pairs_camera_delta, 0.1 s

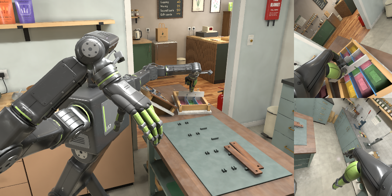R -26 85 583, 3 93 37, 92 12 -38, 96, tips 15 -12 123, 21 106 124, 4 106 125, -13 107 122, -28 104 102. L 320 -58 1653, -5 89 44, -4 44 -90, 0, tips 15 -39 124, 23 -53 125, 6 -53 125, -10 -43 56, -22 -42 51. Base. Camera 687, -3 -93 -36

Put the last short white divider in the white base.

R: position x=+0 y=+0 z=-1 thumb thumb_x=+0 thumb_y=+0 thumb_z=+0 | L: position x=+0 y=+7 z=+4 rotation rx=+0.2 ry=+0.0 rz=-0.1 thumb thumb_x=+1 thumb_y=-20 thumb_z=-8 index index_x=-2 index_y=+9 index_z=-4 middle middle_x=-1 middle_y=+9 middle_z=-5 ring ring_x=+0 ring_y=+0 ring_z=+0 little little_x=+0 little_y=+0 little_z=+0 | base forward=+0 left=+0 turn_left=+0.0
